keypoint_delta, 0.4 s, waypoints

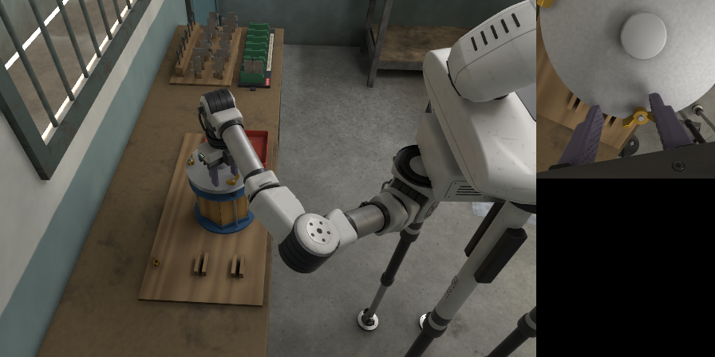R -105 775 734, 0 100 -1, 77 0 64, 50. Camera 1829, 1 73 68, 100 -1 0

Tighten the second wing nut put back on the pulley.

R518500468505500496495500507
